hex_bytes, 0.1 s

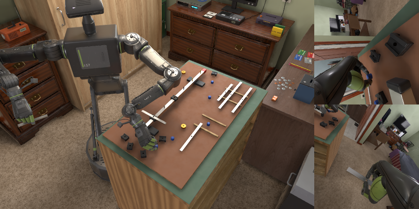R -644 915 830, 0 100 0, 53 0 -85, 3, tips 17 33 106, 18 58 108, 6 45 63, -10 43 55, -22 42 51. L -36 1020 750, 70 71 5, 2 -8 100, 5, tips 15 -33 124, 15 -62 126, 7 -44 67, -10 -41 60, -21 -40 54. Base. Camera 1926, -2 70 72, 100 3 0

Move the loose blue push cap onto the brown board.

800800800800800800FF98008008008008008008008008008008008008008008008077FB80D800800800FFF800800800800800800800800800800800800800800800800800800
